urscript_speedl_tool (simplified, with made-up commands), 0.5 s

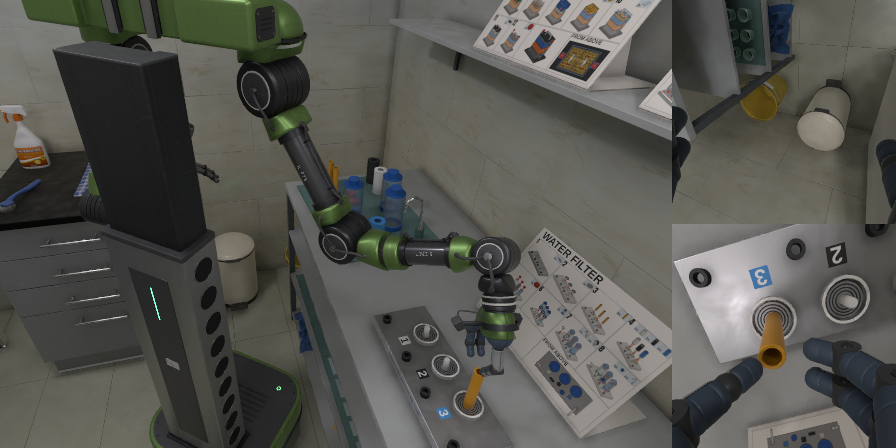R 325 698 549, -1 100 4, -11 -4 99, 28, tips 0 -24 145, 12 22 146, -12 22 146. L -473 726 1298, 32 90 30, -92 37 -15, 126, tips 0 75 145, 12 -74 147, -12 -74 147. Base. Camera 883, 2 56 83, 100 -4 0

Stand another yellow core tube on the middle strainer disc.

right: speedl(in_tool([0.036, 0.261, -0.016, 0.01, 0.02, -0.55]), a=5)
right: rq_move(182)
right: set_thumb([0.000, 0.000, 0.000])
right: set_index([0.000, 0.002, 0.000])
right: set_middle([0.000, 0.000, 0.000])
left: speedl(in_tool([-0.001, 0.000, 0.001, 0.00, 0.00, 0.00]), a=5)
left: rq_move(0)
left: set_thumb([0.000, 0.000, 0.000])
left: set_index([0.000, 0.000, 0.000])
left: set_middle([0.000, 0.000, 0.000])
set_base([0.000, 0.000, 0.000])
